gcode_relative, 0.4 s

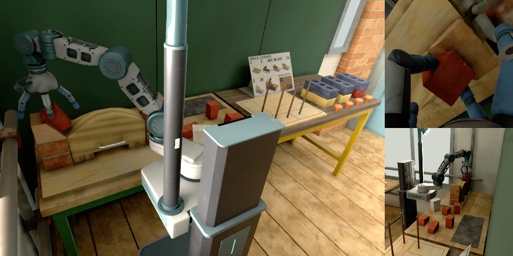R 447 447 263, 0 0 -100, 100 0 0, 49, tips 0 -34 156, 97 0 155, 0 34 156, -97 0 156. Base. Camera -562 424 783, 71 -45 -55, -50 -86 7

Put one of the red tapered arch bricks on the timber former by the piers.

G91 G1 X-0.6 Y-10.5 Z-16.0 A0.0 B0.0 C0.0 S34.3
